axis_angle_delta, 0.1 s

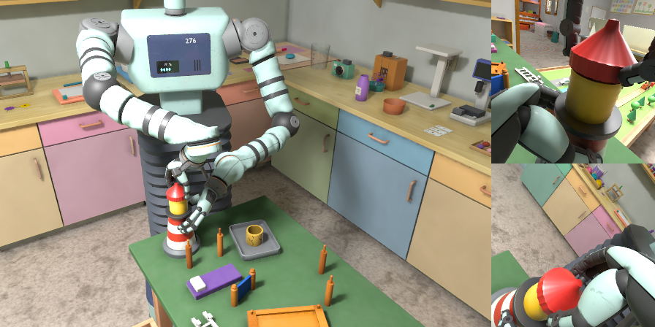R 449 -52 922, 0 0 -100, -87 -49 0, 46, tips 12 10 105, 18 70 105, 3 67 105. L 452 -54 831, 0 -82 -57, -100 0 0, 55, tips 13 -5 105, 17 -72 106, 3 -74 105. Base. Camera 1353 -95 1512, -85 20 -49, 23 97 1

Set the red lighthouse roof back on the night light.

right position: 0.0 0.0 -0.1; rotation: 0.00 0.01 -1.00 7.9; gripper: 3.1; thumb: 0.4 3.8 -1.2; index: -0.1 -2.6 -0.5; middle: 0.1 -1.1 -0.2
left position: 0.0 -0.1 0.0; gripper: 4.0; thumb: 0.3 -4.4 -1.2; index: -0.1 2.9 -0.6; middle: 0.1 1.8 -0.3
base: 0.0 0.0 0.0
